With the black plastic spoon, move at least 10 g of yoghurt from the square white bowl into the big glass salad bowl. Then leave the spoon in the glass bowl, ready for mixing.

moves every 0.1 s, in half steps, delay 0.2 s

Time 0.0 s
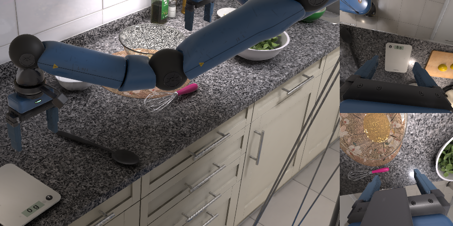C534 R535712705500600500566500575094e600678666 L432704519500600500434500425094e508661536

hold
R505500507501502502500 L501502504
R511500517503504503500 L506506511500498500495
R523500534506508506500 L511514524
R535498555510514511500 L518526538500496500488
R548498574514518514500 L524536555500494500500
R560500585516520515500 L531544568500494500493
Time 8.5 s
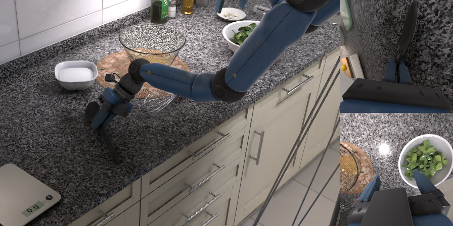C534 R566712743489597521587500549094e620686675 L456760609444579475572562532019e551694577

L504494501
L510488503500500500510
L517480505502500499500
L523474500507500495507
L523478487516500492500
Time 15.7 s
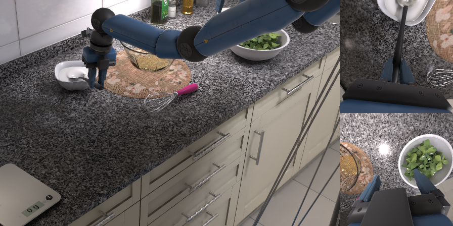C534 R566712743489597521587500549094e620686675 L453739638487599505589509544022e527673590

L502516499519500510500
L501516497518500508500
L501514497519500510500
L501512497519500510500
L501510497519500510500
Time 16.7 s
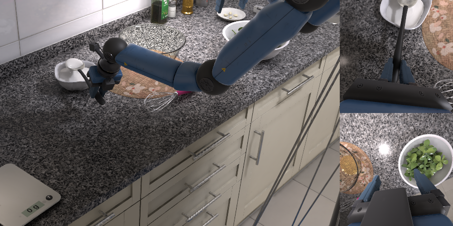C534 R566712743489597521587500549094e620686675 L453746637470588537587510548022e541690576

L506466494513500508500
L506460494510500505500
L502466495507500502500
L501478497
L501490497503500501500
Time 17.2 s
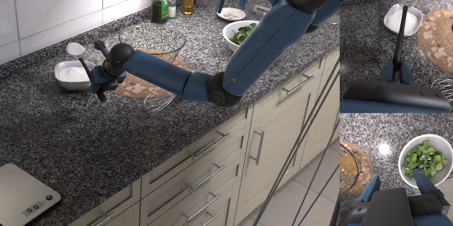C534 R566712743489597521587500549094e620686675 L455739635463579548586511549022e548694571

hold
L500500500
hold
hold
hold
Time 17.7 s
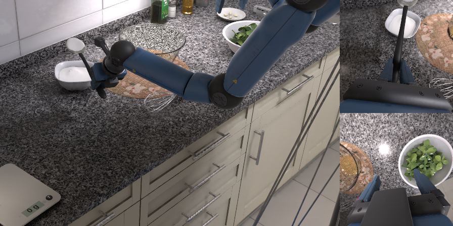C534 R566712743489597521587500549094e620686675 L455736634462578550586510549022e549695570

hold
hold
hold
hold
hold
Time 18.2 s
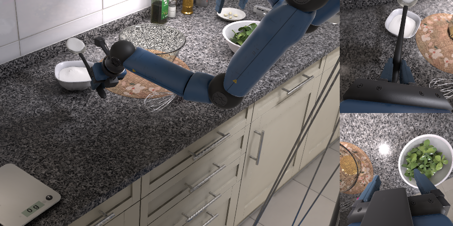C534 R566712743489597521587500549094e620686675 L455736634463578550586510549022e548695570

hold
hold
hold
hold
hold
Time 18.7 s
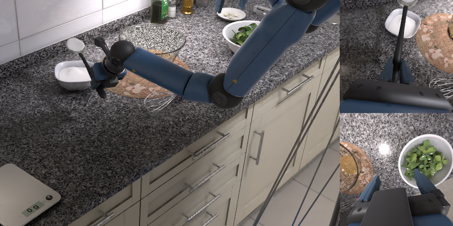C534 R566712743489597521587500549094e620686675 L455736634463578550586510549022e548695570

hold
L505498502
L511498507500502500500
L520496514500506500500
L530496519501508502500
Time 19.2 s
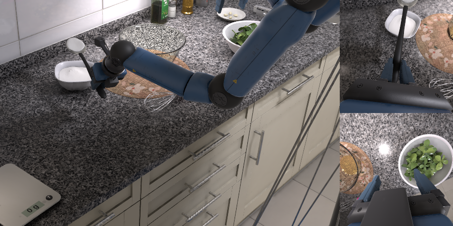C534 R566712743489597521587500549094e620686675 L455736635463578550586510549022e549695570

L539494526501510502500
L546494532500514500500
L548494534500514500500
L551496535500514500500
L551496537502514499500
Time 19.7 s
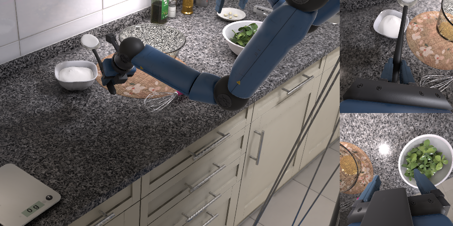C534 R566712743489597521587500549094e620686675 L464735641467578552590511542022e553696570

L550494539502514499500
L550492537500514500500
L549492536497514499500
L550490537495514498500
L550488539493516498500
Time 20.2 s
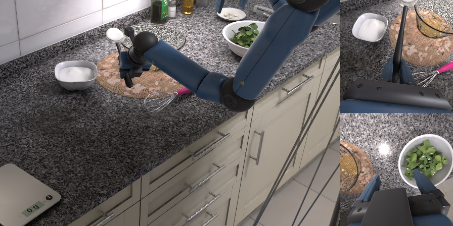C534 R566712743489597521587500549094e620686675 L478734651474578556595511529022e558698571

L550486537491516499500
L548484538489514498500
L543482538485512501500
L537482533481510505500
L528480530474508509500
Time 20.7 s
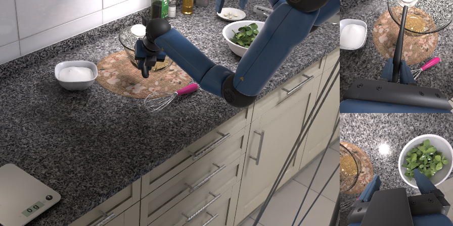C534 R566712743489597521587500549094e620686675 L492731662483583552598511514022e558697577

L518480527467506514500
L511480526465506521500
L504480524463506528500
L501482521466508536500
L503484520472512540500
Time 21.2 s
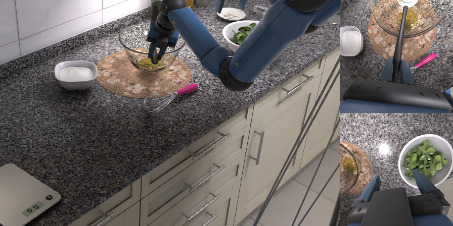C534 R566712743489597521587500549094e620686675 L499726670476593529597525502022e557691590

L504490516475516543500
L502490512478518546500
L502492510481522547500
L501494508483522547500
L503496508487524545500
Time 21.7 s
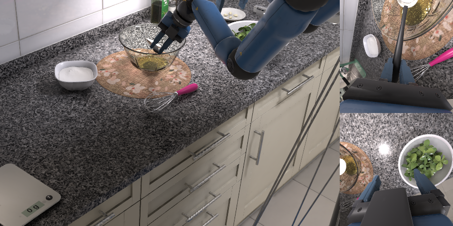C534 R566712744489597521587500549094e620686675 L499722676443582508579558480022e564689598

L502498506489526546500
L501498502492526548500
L502498499494526547500
L502500499496526548500
L499500498498526547500
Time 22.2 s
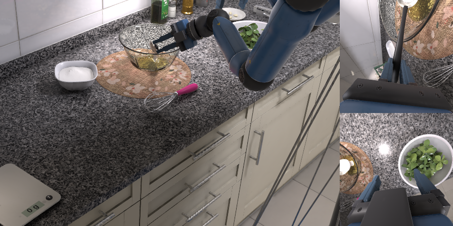C534 R566712744489597521587500549094e620686675 L499721677415550516540581457022e572694591

L499500498497526546500
L500500500495526544500
L502500499495522538500
L501500497496516531500
L500500500499512522500
